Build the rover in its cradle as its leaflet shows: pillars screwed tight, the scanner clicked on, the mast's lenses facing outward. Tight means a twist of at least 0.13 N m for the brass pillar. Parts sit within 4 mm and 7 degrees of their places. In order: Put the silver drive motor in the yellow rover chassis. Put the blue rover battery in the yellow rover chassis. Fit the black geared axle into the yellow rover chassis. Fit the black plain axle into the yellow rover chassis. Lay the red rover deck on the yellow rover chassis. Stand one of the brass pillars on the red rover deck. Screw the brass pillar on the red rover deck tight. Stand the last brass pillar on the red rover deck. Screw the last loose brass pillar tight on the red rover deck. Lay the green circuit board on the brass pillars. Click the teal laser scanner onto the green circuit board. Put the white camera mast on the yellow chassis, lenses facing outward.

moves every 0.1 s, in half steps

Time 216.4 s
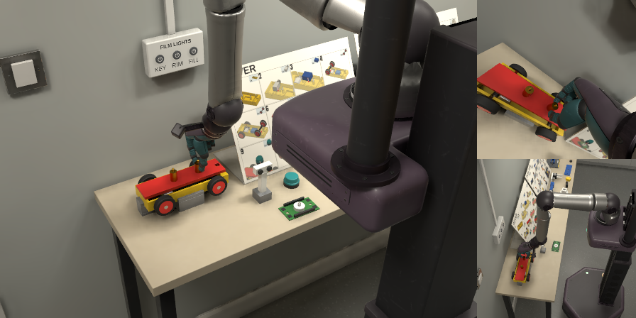C535 R469696527500600500449500586009t516531624i516566626m506544569r490542562l478540556e489557496

Rt489501500i510498500
Rt487506500i512495500
Rt491508500i509493500
Rt499510499i502491498
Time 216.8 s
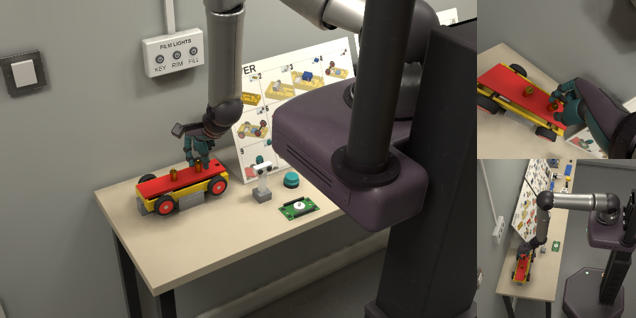C535 R469696527500600500449500586001t503536624i529560626m506544569r490542562l478540556e489557496

Rt508514498i495486496
Rt513516496i492483494
Rt515509498i494487496
Rt514509498
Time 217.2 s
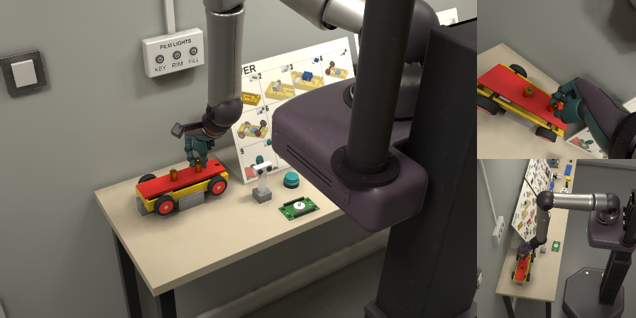C535 R469696527500600500449500586000t506539624i525559626m506544569r490542562l478540556e489557496

Rt514511497i495487495
Rt513513496i495486494
Rt513514494i495484493
Rt512516493i496483493
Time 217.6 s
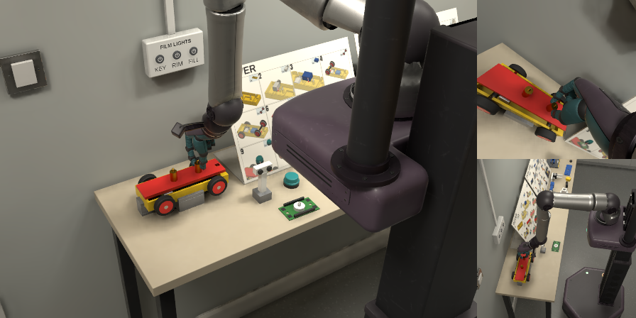C535 R469696527500600500449500586001t510537625i522561626m506544569r490542562l478540556e490557496

hold
Rt510518492
Rt508519492
Rt501499499i497501499
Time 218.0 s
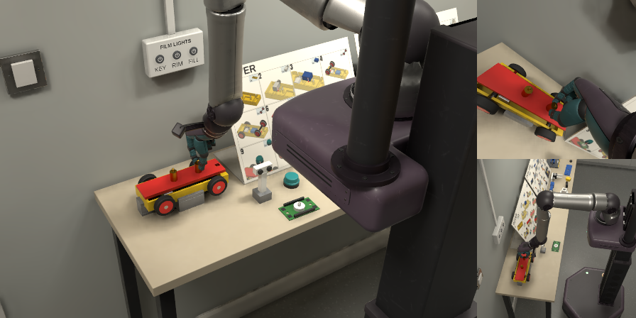C535 R469696527500600500449500586003t516535624i517562626m506544569r490542562l478540556e490557496

Rt500496500i497504500
Rt500495500i498504500
Rt497497500i503503500
Rt492500500i509500500
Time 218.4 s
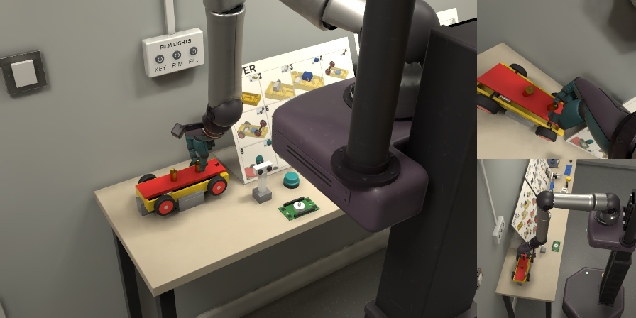C535 R469696527500600500449500586009t514531624i517566626m506544569r490542562l478540556e489557495

Rt488504500i512496500
Rt488507500i511494500
Rt495508499i504492499
Rt505512498i497488497
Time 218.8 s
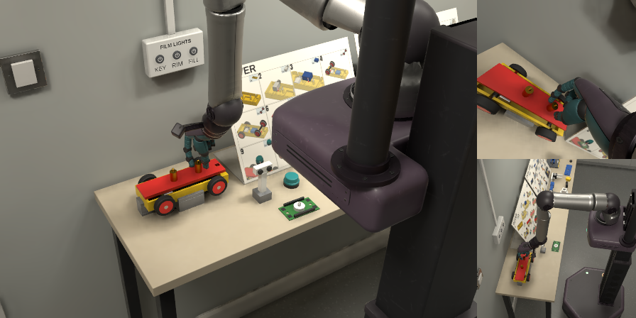C535 R469696527500600500449500586000t503538624i528559626m506544569r490542562l478540556e489557496

Rt512516497i493484495
Rt515510499i494487496
Rt514510498
Ri495487495
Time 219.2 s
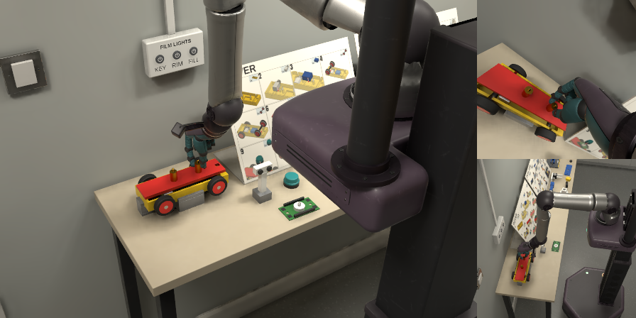C535 R469696527500600500449500586000t508539624i526559626m506544569r490542562l478540556e490557496

Rt512511496i494486494
Rt512513495i494485493
Rt513515494i495484493
Rt512516493
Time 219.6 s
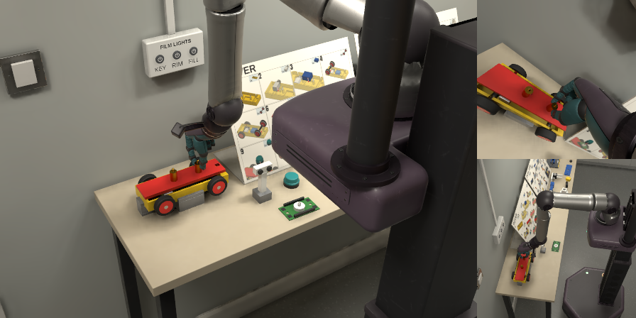C535 R469696527500600500449500586001t510536624i520561626m506544569r490542562l478540556e489557496

Rt511518492i498482493
hold
Rt502499499i497500499
Rt500497500i499502500
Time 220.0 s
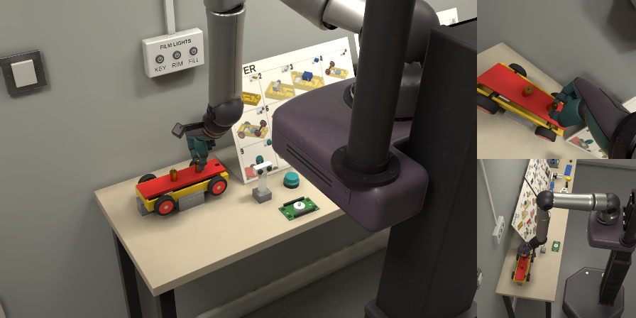C535 R469696527500600500449500586004t517534624i515563626m506544569r490542562l478540556e490557496

Rt500495500i500504500
Rt498496500i501503500
Rt493498500i506501500
Rt489503500i511498500
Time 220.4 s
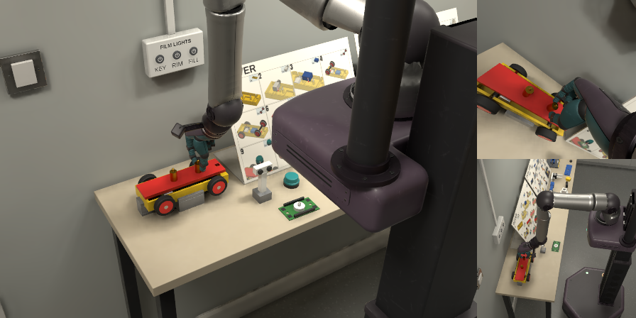C535 R469696527500600500449500586010t512530624i519566626m506544569r490542562l478540556e489557495

Rt487506500i512494500
Rt492508499i508493499
Rt501510499i500490498
Rt510514498i494486496
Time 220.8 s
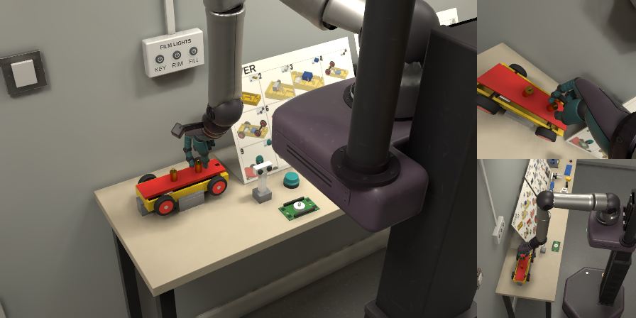C535 R469696527500600500449500586000t504539623i528558625m506544569r490542562l478540556e489557496

Rt513516496i492483494
Rt514510498i494487496
Ri496488496
Rt514511497i496487495
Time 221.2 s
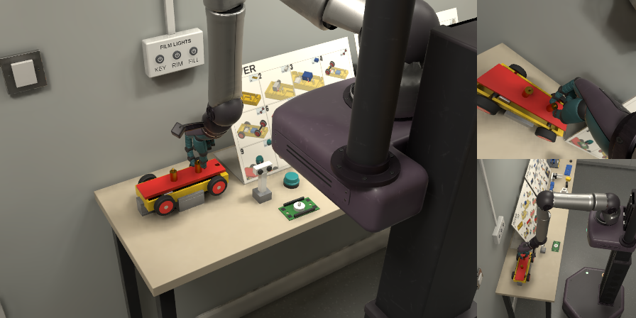C535 R469696527500600500449500586000t507539624i525559626m506544569r490542562l478540556e490557496

Rt513513495i495485494
Rt513514494i495484493
Rt512516493
Ri498482493
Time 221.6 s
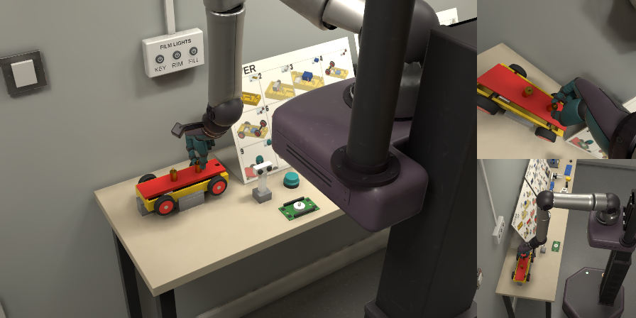C535 R469696527500600500449500586001t511536624i520561626m506544569r490542562l478540556e490557496

Rt511518493
hold
Rt505498500i497502500
Rt504495500i497505500
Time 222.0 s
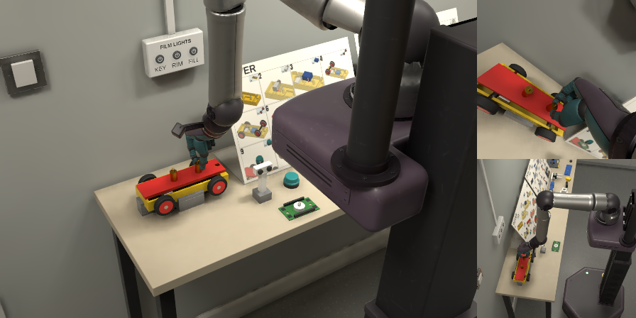C535 R469696527500600500449500586003t513535624i517562626m506544569r490542562l478540556e490557496

Ri498505499
Rt497497499i503502499
Rt490500500i509499500
Rt487504500i513495500
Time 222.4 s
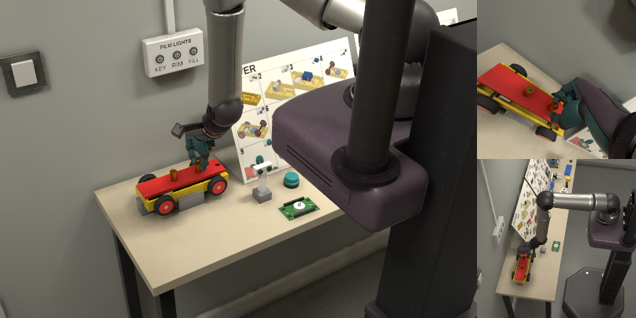C535 R469696527500600500449501586009t512531624i519566625m506544569r490542562l478540556e489557496

Rt489506500i511494500
Rt498509499i504492499
Rt507513498i496487497
Rt513516497i492483495
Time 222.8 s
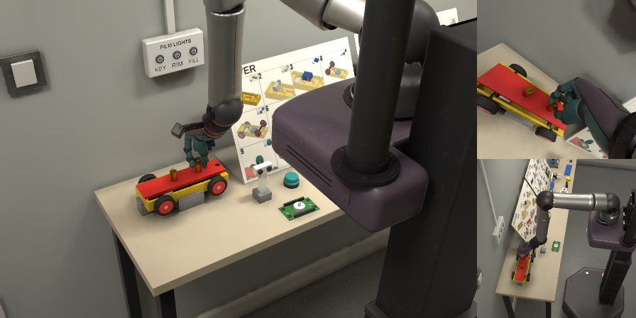C535 R469696527500600500449500586000t505540623i527557625m506544569r490542562l478540556e489557496

Rt514510499i493487496
Rt514510498
Rt514511497
Rt514512496i495487494
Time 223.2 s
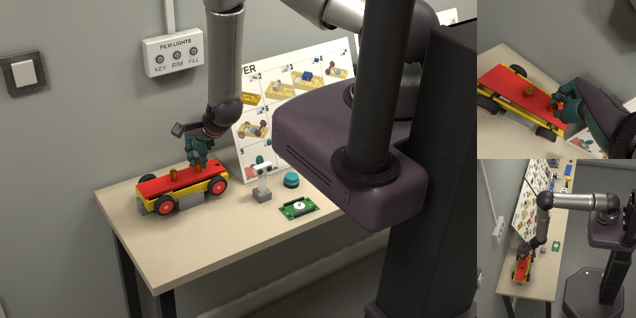C535 R469696527500600500449500586000t506539624i525559626m506544569r490542562l478540556e489557496

Rt514513494i495485493
Rt514514494
Rt515516493i497484493
Ri497483493
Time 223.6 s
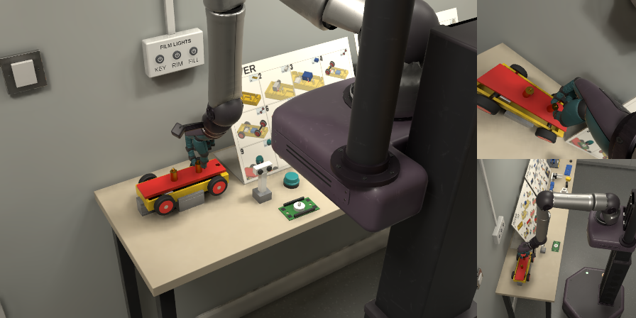C535 R469696527500600500449500586000t507538623i520560626m506544569r490542562l478540556e490557496

hold
Rt510497501i496502500
Rt507494500i499504500
Rt505493500i499506500
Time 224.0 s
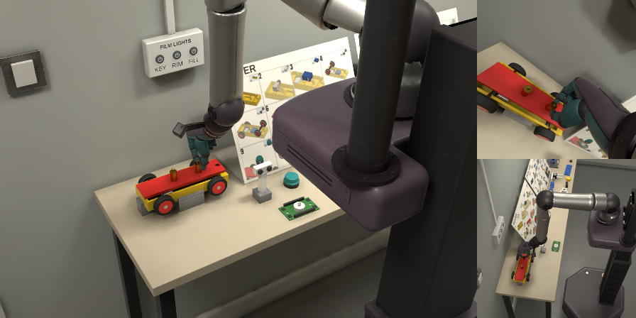C535 R469696527500600500449500586005t515533624i515564626m506544569r490542562l478540556e490557496

Rt500495500i502504500
Rt493499500i507501500
Rt488503500i512497500
Rt487507500i512494500
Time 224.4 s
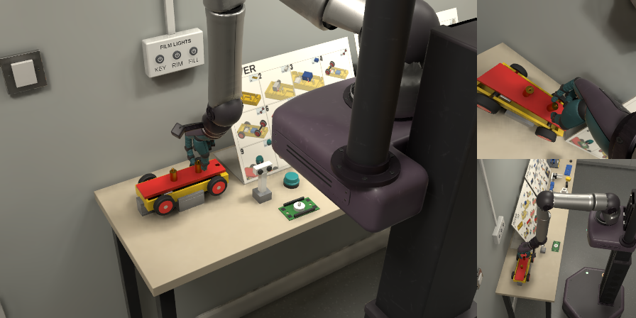C535 R469696527500600500449500586007t507532623i525565626m506544569r490542562l478540556e489557495

Rt493508500i506493499
Rt503511499i499489498
Rt511515498i493484496
Rt513515496i493483494
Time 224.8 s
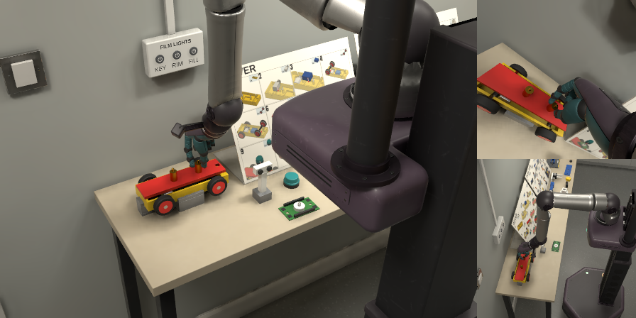C535 R469696527500600500449500586000t505540624i527557626m506544569r490542562l478540556e489557496

Rt514509498i494488495
Rt514510497
Ri494487494
Rt515512495
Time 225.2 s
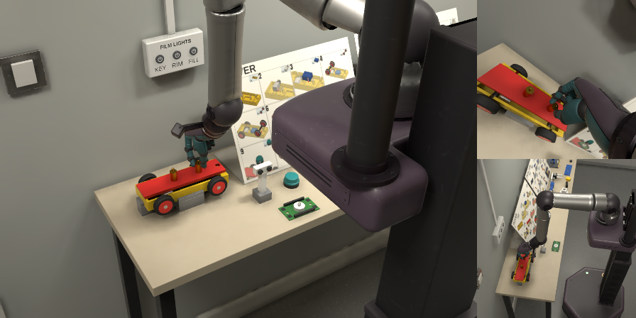C535 R469696527500600500449500586000t505540623i523559626m506544569r490542562l478540556e490557496

Rt515513495i495485494
Rt515514494
R506498499502502500500t516516494
Ri498484494
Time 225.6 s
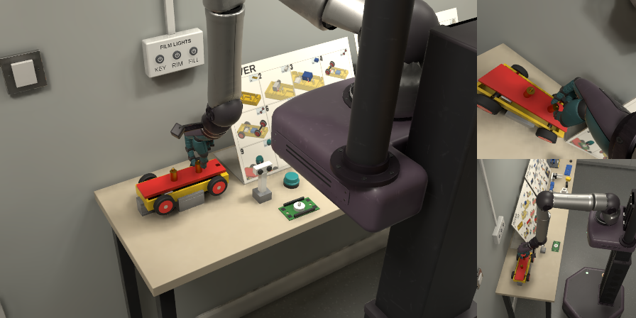C535 R468696527500600500449500586000t505538623i520559626m506544569r490542562l478540556e489557496

hold
R506498501t512511496i498489495
Rt510500499i498498498
Rt508493501i498506500
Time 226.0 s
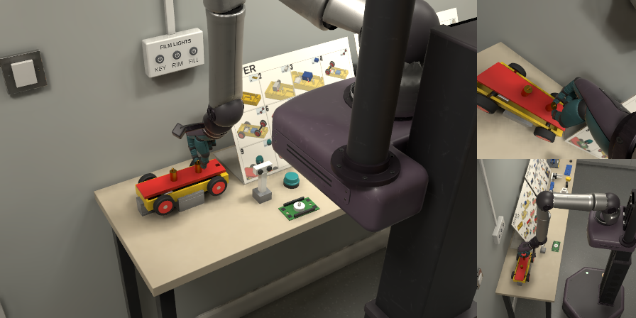C535 R469696528500600500449500586001t510537623i516561625m506544569r490542562l478540556e489557495

hold
Rt503495501
Ri500501500
Rt499499500i501500500
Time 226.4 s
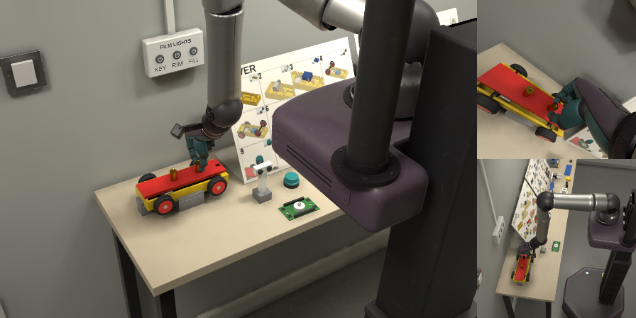C535 R469696527500600500449500586010t516530624i516566626m506544569r490542562l478540556e489557495

Rt500501500i499500500
Rt500499500i500499500m500500502r500499501
Rt499498501i499499500m500499504r500500502l500500502
Rr500500502
Rt499504500i500494499m500500504r500499503l501499503
Rt500506500i501493500
